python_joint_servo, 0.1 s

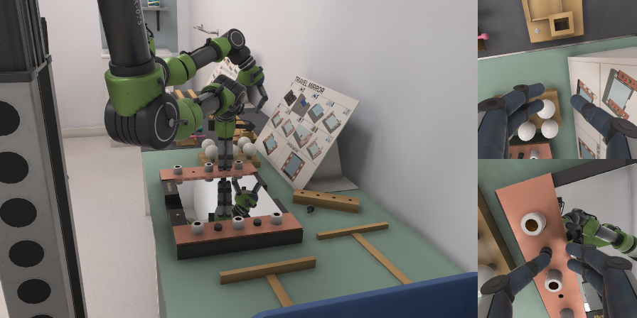R joints -50 4 90 22 -58 144, 354 163 66, 0 1 -100, -18 -98 -1, 20, tips 0 -17 144, 12 19 147, -12 20 146. L joints 31 7 100 28 -78 136, 510 423 152, 0 0 -100, 97 -24 0, 33, tips 0 25 145, 12 -24 147, -12 -24 146. Torso joints 717. Base. Camera 90 -871 505, 27 89 -37, 96 -28 3
right.servo_j([-0.872, 0.062, 1.564, 0.392, -1.017, 2.521])
right.gripper.move(0.020)
right.move_thumb(0.000, -0.017, 0.144)
right.move_index(0.012, 0.019, 0.147)
right.move_middle(-0.012, 0.020, 0.146)
left.servo_j([0.546, 0.123, 1.744, 0.486, -1.358, 2.377])
left.gripper.move(0.033)
left.move_thumb(0.000, 0.025, 0.145)
left.move_index(0.012, -0.024, 0.147)
left.move_middle(-0.012, -0.024, 0.146)
torso.move(0.717)
base.move(0.000, 0.000, 0.000)

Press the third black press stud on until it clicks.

right.servo_j([-0.873, 0.064, 1.582, 0.377, -1.048, 2.537])
right.gripper.move(0.030)
right.move_thumb(0.000, -0.026, 0.147)
right.move_index(0.012, 0.021, 0.147)
right.move_middle(-0.012, 0.021, 0.146)
left.servo_j([0.545, 0.125, 1.743, 0.486, -1.359, 2.378])
left.gripper.move(0.032)
left.move_index(0.012, -0.025, 0.147)
